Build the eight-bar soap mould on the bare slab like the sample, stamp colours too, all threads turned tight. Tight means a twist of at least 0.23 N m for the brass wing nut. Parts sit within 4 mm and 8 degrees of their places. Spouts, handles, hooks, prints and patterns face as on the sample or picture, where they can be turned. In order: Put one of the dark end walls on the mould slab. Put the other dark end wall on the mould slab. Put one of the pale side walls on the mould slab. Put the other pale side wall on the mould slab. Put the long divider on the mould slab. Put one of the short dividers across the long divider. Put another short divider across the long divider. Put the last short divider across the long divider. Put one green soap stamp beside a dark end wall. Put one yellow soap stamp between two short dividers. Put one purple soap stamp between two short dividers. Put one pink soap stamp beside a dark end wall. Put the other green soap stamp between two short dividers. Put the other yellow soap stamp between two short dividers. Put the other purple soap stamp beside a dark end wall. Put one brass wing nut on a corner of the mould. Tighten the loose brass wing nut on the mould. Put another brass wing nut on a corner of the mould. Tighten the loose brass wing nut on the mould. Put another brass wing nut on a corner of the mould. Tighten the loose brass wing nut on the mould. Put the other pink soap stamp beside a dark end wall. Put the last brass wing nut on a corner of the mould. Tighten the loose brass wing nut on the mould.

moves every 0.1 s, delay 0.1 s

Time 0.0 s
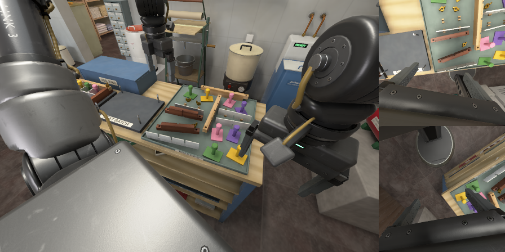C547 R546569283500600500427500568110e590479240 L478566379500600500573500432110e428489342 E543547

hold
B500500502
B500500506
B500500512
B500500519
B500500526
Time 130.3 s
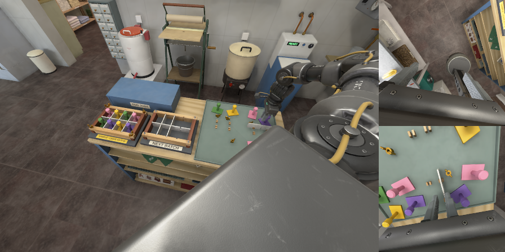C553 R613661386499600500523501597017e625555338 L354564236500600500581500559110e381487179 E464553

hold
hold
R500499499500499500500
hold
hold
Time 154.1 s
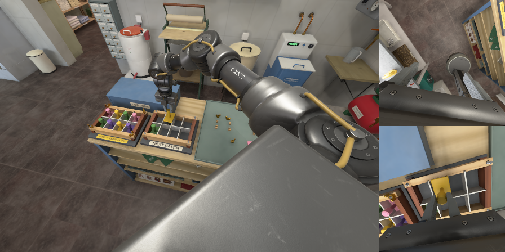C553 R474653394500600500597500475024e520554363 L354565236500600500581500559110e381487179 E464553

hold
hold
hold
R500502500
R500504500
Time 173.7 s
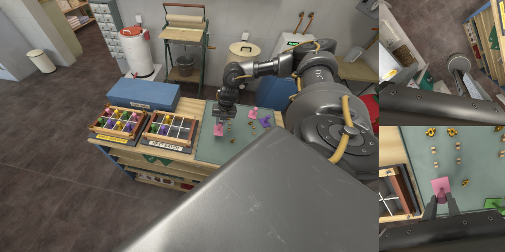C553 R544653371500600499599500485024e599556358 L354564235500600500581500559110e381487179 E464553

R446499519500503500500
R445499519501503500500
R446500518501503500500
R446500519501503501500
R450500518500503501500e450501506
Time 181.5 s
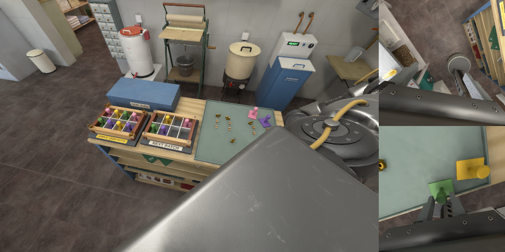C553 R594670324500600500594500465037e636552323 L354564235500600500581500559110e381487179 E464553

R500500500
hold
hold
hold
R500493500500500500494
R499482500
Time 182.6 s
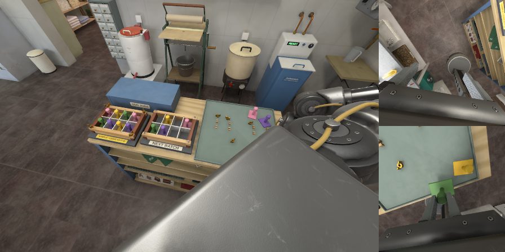C553 R592646327499600500593501462024e642543311 L354564236500600500581500559110e381487180 E464553

R469479546499516499500
R461495556499520500500
R458501559500521500500
R458501557500521500500
R458500554501521500500
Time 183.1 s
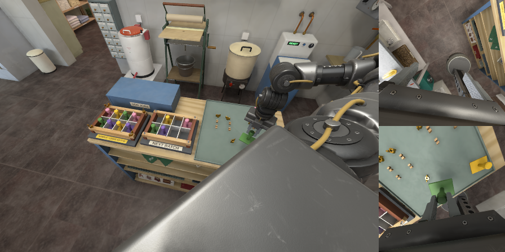C553 R575641352500600499576499435024e628551334 L354564235500600500581500559110e381487178 E464553

R457499549501521500500e458514544
R454499545501521500500
R450499542500521500500e450504540
R447501536500521500500e448495537
R445500532501520500500e445487534
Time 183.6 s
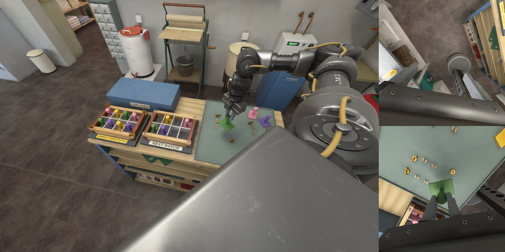C553 R553641373500600499550499413024e610556351 L354564235500600500581500559110e381487179 E464553

R443499526501520500500e442482530 Le500499500
R440499520500521500500e438480526
R437499516500521500500e436486522
R435499512501521500500e436494516
R432500510501521500500e433495512
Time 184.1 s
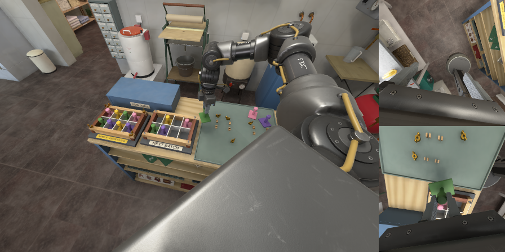C553 R520641385500600499512499401024e573548368 L354564236500600500581500559110e381487179 E464553

R431500509500521500500e432498508
R432499509500520500500e432501503
R440507507500518501500
R455523505500514501500
R474531503501509500500
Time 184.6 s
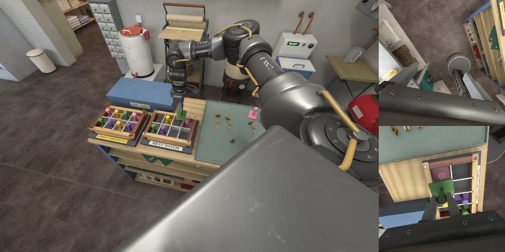C553 R490644389500600499480499402024e542551369 L354565236500600500581500559110e381487179 E464553

R490529502
R500519502
hold
hold
R500499499
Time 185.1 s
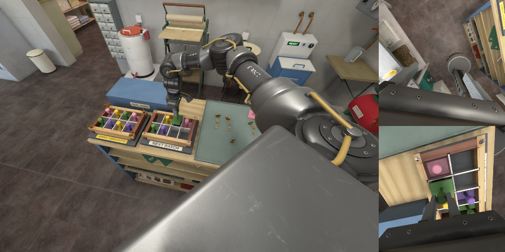C553 R486653390500600500477500403024e537557367 L354564235500600500581500559110e381487179 E464553

hold
hold
R501503500
R501506499
R501507499
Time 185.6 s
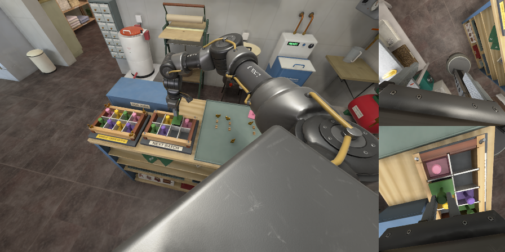C553 R487654390500600500477500403024e537558367 L354564235500600500581500559110e381487179 E464553

R500507499
R500507500
R500507500
hold
R500502500
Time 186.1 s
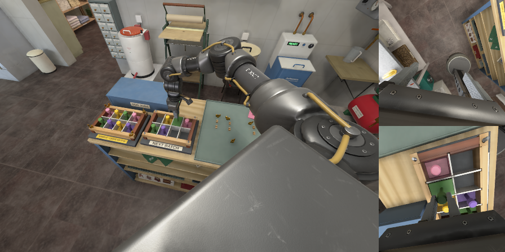C553 R487657390500600500477500403024e536560367 L354565235500600500581500559110e381487179 E464553

hold
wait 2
R500505500
R500510500
R501513500
R501513500
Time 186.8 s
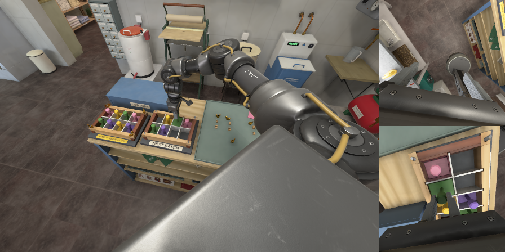C553 R487660390500600500477500403024e535562367 L354565235500600500581500559110e381487179 E464553

R500513500
R500512500
R500510500
R500507500
hold
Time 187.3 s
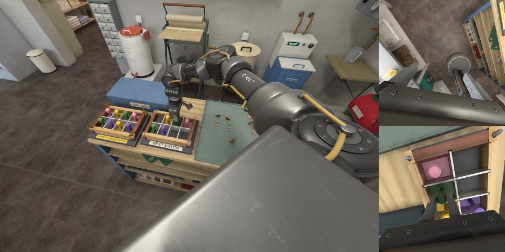C553 R487665390500600500477500403024e534566366 L354564235500600500581500559110e381487179 E464553

hold
R501501500499500500513
hold
hold
hold
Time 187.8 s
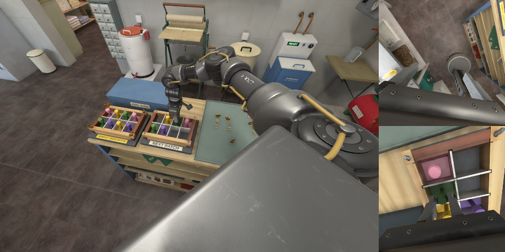C553 R487666390500600499477499403037e534566366 L354565236500600500581500559110e381487179 E464553

hold
hold
R500488499
R503474498e510481505
R516461493e529469508
R532458485500501500500
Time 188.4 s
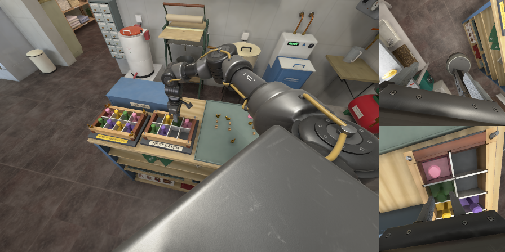C553 R488660389500600499477499403037e539560368 L354565235500600500581500559110e381487179 E464553

R549468477500503500500
R560482471500503500500
R566495469499503500500
R566499469499503500500e567497492
R566501469499503500500
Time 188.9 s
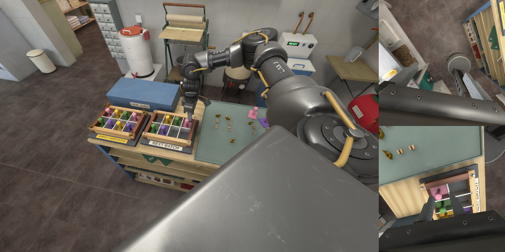C553 R510648378500600500473500404037e565554369 L354564236500600500581500559110e381487179 E464553

R565500468500503500500
R566500468500503500500
R565500468499503500500
R565500469499503499500
R565500469499504499500
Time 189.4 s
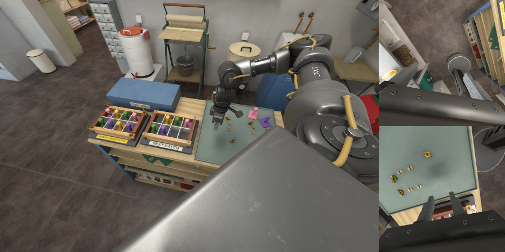C553 R543649362499600500468500405037e599554358 L354565236500600500581500559110e381487179 E464553

R564500469500503500500
R565500468500503500500
R564500468500503500500
R565500469500504499500e552499430
R565500469
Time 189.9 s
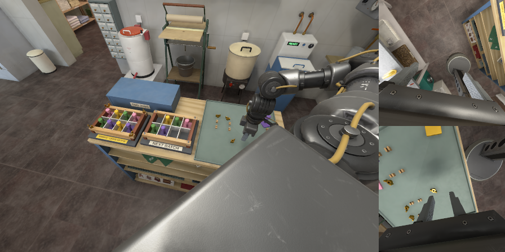C553 R576649346499600500463500407037e629553333 L354565235500600500581500559110e381487179 E464553

R564501468499503500500
R565504468499503500500e529495422
R562509470500504500500e521496427
R552523475e511505445
R539535482500502499500e505513468
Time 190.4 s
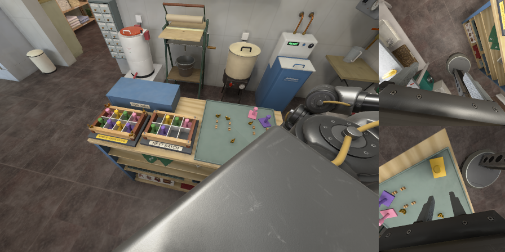C553 R611651329499600500457499410037e648552289 L354564236500600500581500559110e381487179 E464553

R522535491e501513490
R509526497e499510501
R501514500e499506504
Re499505501
hold
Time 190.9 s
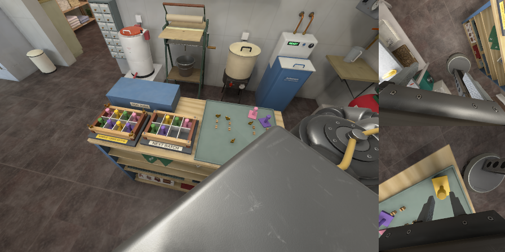C553 R619664325500600499456499410037e648557286 L354564235500600500581500559110e381487179 E464553

hold
R500500500
R500504501
R500510501
R499514501
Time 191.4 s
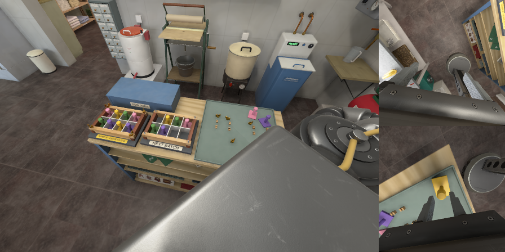C553 R619665326500600499456499410037e648558287 L354564235500600500581500559110e381487179 E464553

R500514500
R500509500
R500504499
R500501500
hold
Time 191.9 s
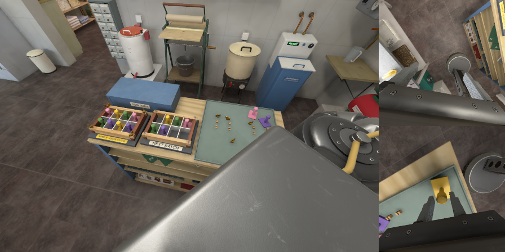C553 R619670326500600499456499410037e648560289 L354564235500600500581500559110e381487179 E464553

hold
R500500500500500500482
hold
hold
hold
hold
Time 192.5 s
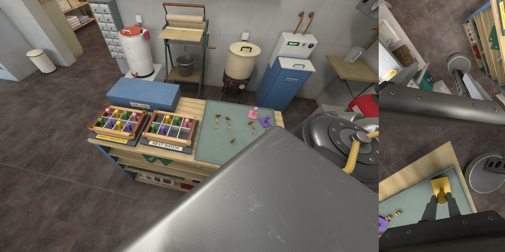C553 R619670326500600499456499410024e648560289 L354564235500600500581500559110e381487179 E464553

hold
R500498500500500500494
R500488500
R499477500500499500500
R491464504500496500500
R481458510500493500500e501483506
R466467520500487500500
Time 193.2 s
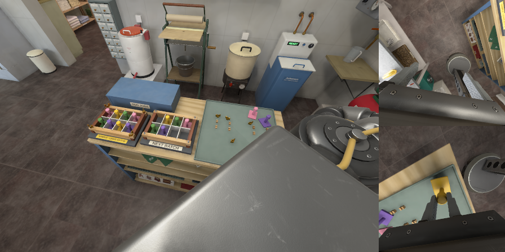C553 R617659327500600500459500409024e648554289 L354564236500600500581500559110e381487179 E464553

R453483529500481500500
R445495534500478500500
R444499534500478500500
R444500533500477501500
R445499531500478501500
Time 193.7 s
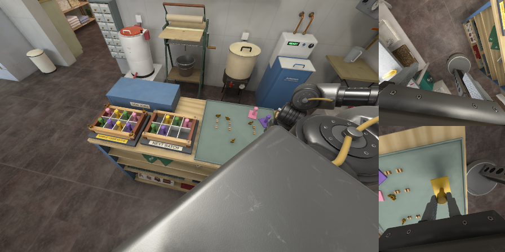C553 R593653341500600500491500400024e638553319 L354564235500600500581500559110e381487179 E464553

R444499528500478500500
R444499526500478500500
R443500523500478500500e449499554
R442500522501478500500
R441499520501478500500
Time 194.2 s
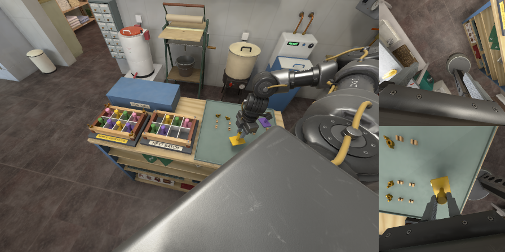C553 R564653355500600499530499405024e614553348 L354564235500600500581500559110e381487179 E464553

R441499517500478501500
R440499514500478501500
R440499513500478500500
R439500512500478500500e436497525
R439500512500478500500
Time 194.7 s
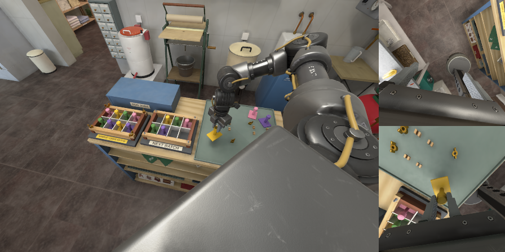C553 R537653362500600499561500421024e590554362 L354564236500600500581500559110e381487179 E464553

R438499510501478501500
R438499508501478501500
R438499507500478501500
R438499506500478500500
R441499505500479500500
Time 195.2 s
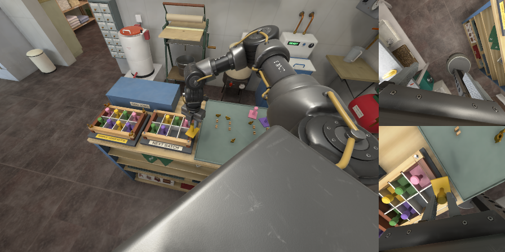C553 R506652367500600500586500450024e559553369 L354564235500600500581500559110e381487179 E464553

R447500504501481500500
R461500504501486501500
R475500502501491501500
R490499501
R498499500500499500500
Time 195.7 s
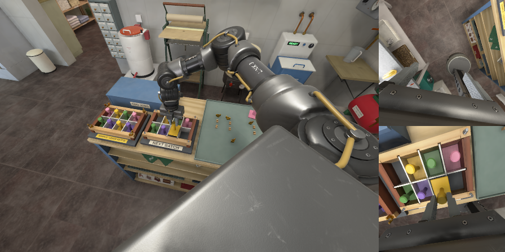C553 R483652370500600500597500477024e536553368 L354564236500600500581500559110e382487179 E464553

hold
R500500500
hold
R499501500
R500504500e498498499
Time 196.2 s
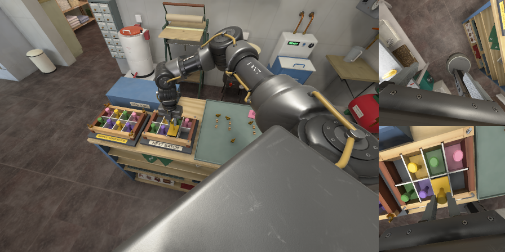C553 R482652370500600500597500477024e536553367 L354564235500600500581500559110e381487179 E464553

R501506501e496502500
R501507501e496503500
R500507500e497505500
R500507500
R500505500
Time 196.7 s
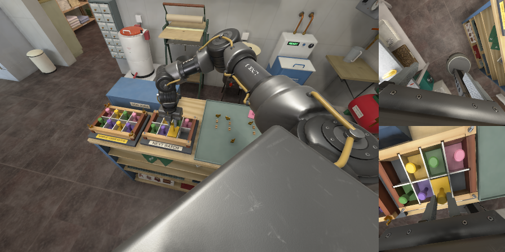C553 R482655370500600500597500477024e534554367 L354564235500600500581500559110e381487179 E464553

hold
hold
hold
R501505500
R501510500
R500514500
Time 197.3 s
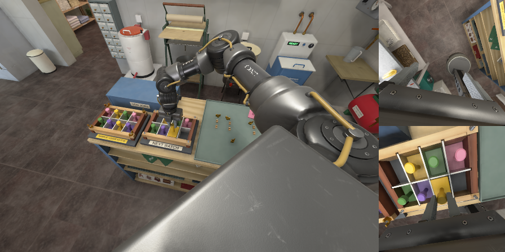C553 R482657370500600500597500477024e534556367 L354564236500600500581500559110e381487179 E464553

R500513500
R500513500
R500512499
R500510499
R500507500500500500500
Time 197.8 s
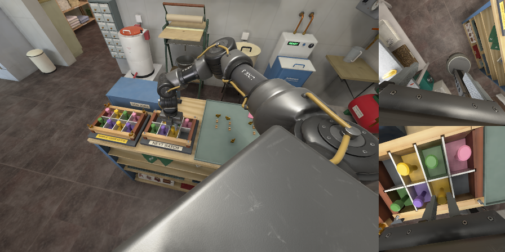C553 R482665370500600500597500477024e533561366 L354564235500600500581500559110e381487179 E464553

hold
hold
R500501500500500500513
hold
hold
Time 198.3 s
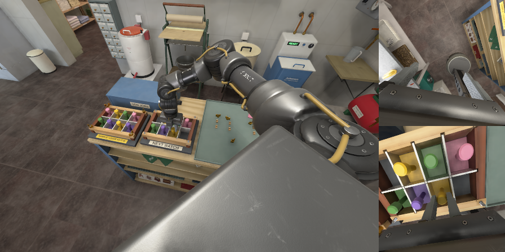C553 R482666370500600500597500477029e533562366 L354564236500600500581500559110e381487179 E464553

hold
hold
hold
R500488500
R502475500
R511461502500499500500
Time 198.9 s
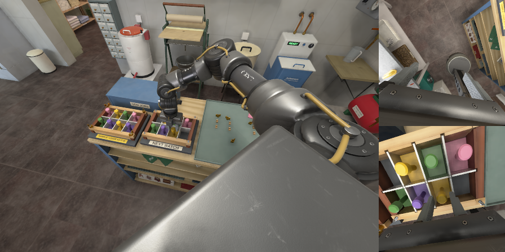C553 R482661370500600500597500477037e534559367 L354564235500600500581500559110e381487179 E464553

R524456504499498500500
R543465508499496500500
R559483511500495500500e557483505
R569496513500494500500e563490501
R569500513500494500500e562493497
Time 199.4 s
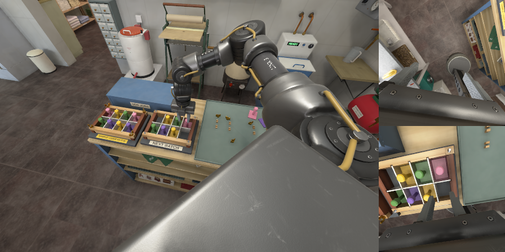C553 R501649374500600500598500483037e551550370 L354565236500600500581500559110e381487179 E464553

R569501513499494499500
R567500513500494499500
R568500513500494500500
R567500512500494500500
R568500512500494500500e557505478
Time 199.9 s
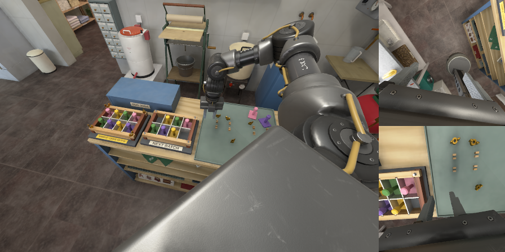C553 R539649381500600500600500495037e588548363 L354565236500600500581500559110e381487179 E464553

R569500513500494500500
R569500513500494499500
R568499513500494499500
R568500512500494500500
R568500513500494500500
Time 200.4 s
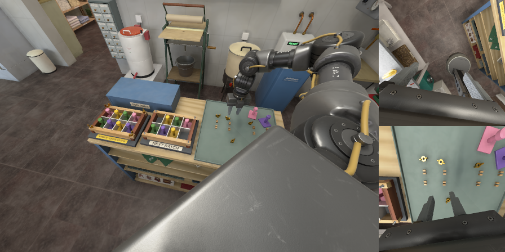C553 R570649386500600499600500504037e608550353 L354564235500600500581500559110e381487179 E464553

R569500513500494500500
R568500514501494499500
R567500513501494499500
R568500513500494500500
R567503512500494500500
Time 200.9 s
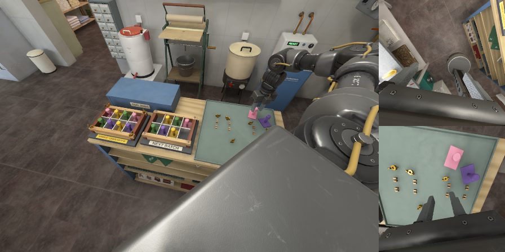C553 R604649393500600500599500514037e621552342 L354564235500600500581500559110e381487179 E464553

R565508512500494499500
R550523510501495499500
R532537507501497499500
R515538504
R504528502
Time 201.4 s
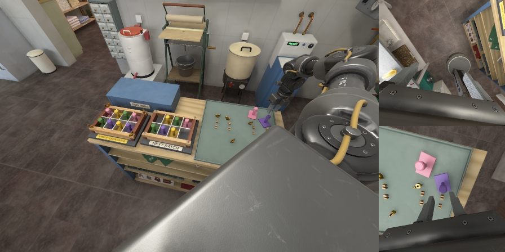C553 R629659397500600499598500521037e618556344 L354564235500600500581500559110e380487179 E464553

R498514500
hold
hold
hold
hold
